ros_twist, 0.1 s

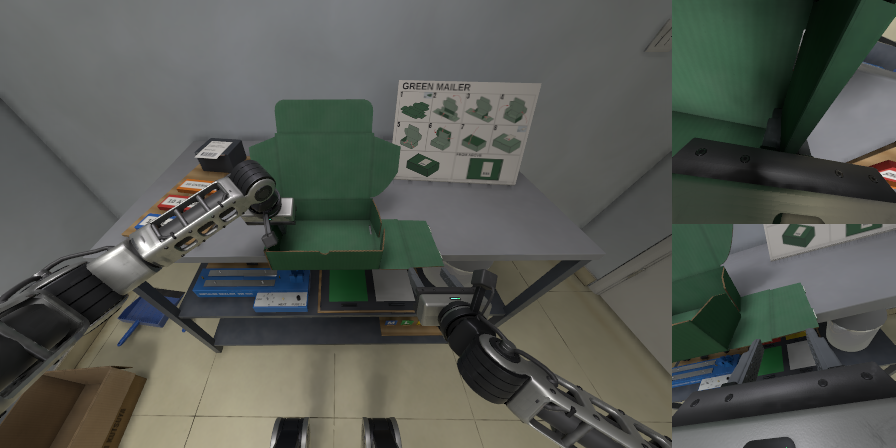R 380 -201 28, 91 0 -41, 0 -100 -1, 60. L 523 148 19, 33 0 -94, -1 100 0, 9. Base. Head 0 46. Camera 120 0 451, 70 0 -72, 0 -100 0

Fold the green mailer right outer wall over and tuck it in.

right_twist: {linear: {x: -0.005, y: -0.004, z: -0.102}, angular: {x: -0.09, y: -0.97, z: -0.01}}
right_gripper: {position: 0.060}
left_twist: {linear: {x: 0.000, y: 0.000, z: 0.000}, angular: {x: 0.00, y: 0.00, z: 0.00}}
left_gripper: {position: 0.005}
cmd_vel: {linear: {x: 0.000, y: 0.000}, angular: {z: 0.00}}
head: {pan: 0.00, tilt: 0.00}
